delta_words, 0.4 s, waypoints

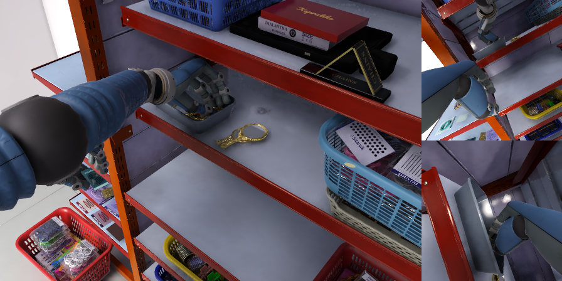R 4 632 929, 64 76 15, 16 -32 93, 6, tips 25 58 197, 37 90 200, 7 88 200, -22 84 194. L -346 772 783, 34 92 21, -64 39 -67, 40, tips 26 -42 198, 37 -107 200, 7 -107 199, -22 -108 193. Camera 974, 0 63 77, 100 0 0

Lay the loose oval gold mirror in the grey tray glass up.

R up 14 near 1 tipaway 0 open 13t501492500i500508500m500509500r500512500 L right 0 close 1t500501500i500500501
